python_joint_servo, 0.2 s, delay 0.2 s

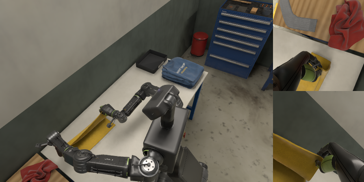R joints 60 35 -89 109 -14 -88 97, 570 -150 125, 60 -16 -79, 76 -20 62, 0, tips 15 43 122, 21 57 124, 4 56 124, -13 53 122, -28 55 109. L joints 95 19 -120 42 117 -71 153, 672 209 126, 47 -47 -75, 53 -53 66, 0, tips 14 -43 122, 21 -57 125, 4 -56 124, -13 -53 121, -28 -55 109. Torso joints 439. Base. Camera -85 532 1294, 31 -61 -73, -92 -39 -6
right.servo_j([1.048, 0.618, -1.552, 1.894, -0.245, -1.534, 1.691])
right.gripper.move(0.000)
right.move_thumb(0.015, 0.043, 0.122)
right.move_index(0.021, 0.057, 0.124)
right.move_middle(0.004, 0.056, 0.124)
right.move_ring(-0.013, 0.053, 0.122)
right.move_little(-0.028, 0.055, 0.109)
left.servo_j([1.650, 0.331, -2.092, 0.724, 2.040, -1.237, 2.665])
left.gripper.move(0.000)
left.move_thumb(0.014, -0.043, 0.122)
left.move_index(0.021, -0.057, 0.125)
left.move_middle(0.004, -0.056, 0.124)
left.move_ring(-0.013, -0.053, 0.121)
left.move_little(-0.028, -0.055, 0.109)
torso.move(0.439)
base.move(0.000, 0.000, 0.000)

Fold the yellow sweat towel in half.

right.servo_j([1.049, 0.616, -1.548, 1.876, -0.244, -1.516, 1.691])
right.move_thumb(0.016, 0.051, 0.119)
right.move_index(0.021, 0.051, 0.122)
right.move_middle(0.004, 0.054, 0.123)
right.move_ring(-0.013, 0.054, 0.122)
right.move_little(-0.028, 0.056, 0.109)
left.servo_j([1.636, 0.316, -2.081, 0.685, 2.043, -1.236, 2.645])
left.move_thumb(0.017, -0.052, 0.118)
left.move_index(0.021, -0.050, 0.122)
left.move_middle(0.004, -0.053, 0.123)
